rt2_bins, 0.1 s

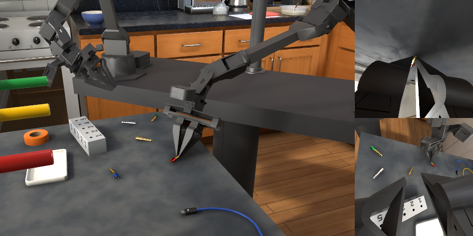R 468 -214 144, -19 69 -70, 51 68 54, 28. L 494 -4 15, 62 -10 -77, 13 99 -2, 5. Camera 1178 315 433, -83 -39 -40, -43 90 0

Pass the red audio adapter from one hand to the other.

0 128 128 128 128 128 128 147 128 128 128 129 128 128 255
